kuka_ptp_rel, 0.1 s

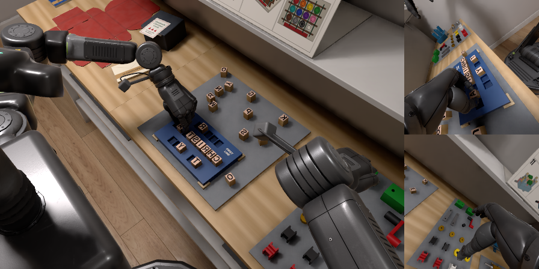R joints 132 59 -111 128 -103 74 -109, 434 -210 1032, 0 0 -100, 100 0 0, 96, tips 15 -12 123, 21 106 124, 4 106 125, -13 107 122, -28 104 102. L joints 84 67 -96 104 117 -55 -66, 406 249 823, 0 -1 -100, -3 100 -1, 8, tips 15 -30 124, 16 -62 125, 7 -45 63, -10 -43 56, -22 -41 51. Torso joints 249. Base. Camera 115 -338 1612, 32 52 -79, 77 -63 -11

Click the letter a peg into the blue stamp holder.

L: PTP_REL {A1 0.73, A2 0.36, A3 0.50, A4 0.50, A5 0.06, A6 -0.81, A7 0.97}
L: GRIP(11.1)
L: SET_thumb({thumb_x 0.0, thumb_y 1.2, thumb_z -0.5})
